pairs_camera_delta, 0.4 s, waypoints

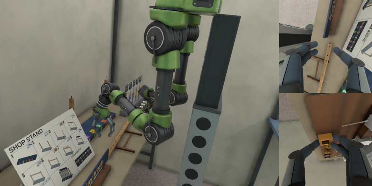R 97 163 1710, -2 71 70, -95 -23 20, 27, tips 0 -22 145, 12 24 146, -12 20 145. L -183 215 1115, 15 98 10, -98 13 18, 40, tips 0 29 146, 12 -28 147, -12 -28 146. Base. Camera 794, 10 -93 -36

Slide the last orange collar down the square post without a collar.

R: position x=+1 y=-9 z=-4 rotation rx=+0.0 ry=+0.0 rz=+0.0 grip=-15 thumb thumb_x=+0 thumb_y=+6 thumb_z=-2 index index_x=+0 index_y=-8 index_z=-2 middle middle_x=+0 middle_y=-2 middle_z=+0 | L: position x=+0 y=+0 z=+0 grip=-1 thumb thumb_x=+0 thumb_y=+0 thumb_z=+0 index index_x=+0 index_y=+0 index_z=+0 middle middle_x=+0 middle_y=+0 middle_z=+0 | base forward=+0 left=+0 turn_left=+0.0
